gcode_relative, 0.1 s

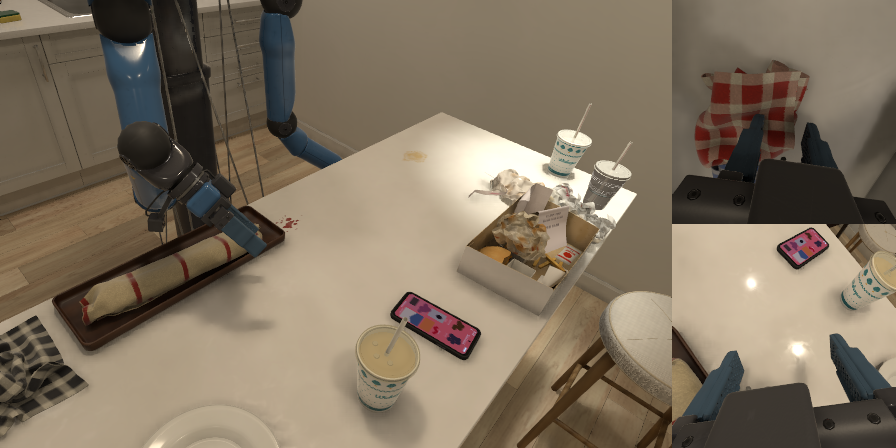R 581 -289 1058, 61 42 -67, 78 -46 42, 94. L 213 433 495, 7 0 -100, -100 0 -7, 42. Base. Camera 1044 -637 1560, -49 61 -63, 73 68 9

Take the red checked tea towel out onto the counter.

T2 G91 G1 X-0.3 Y0.1 Z-5.7
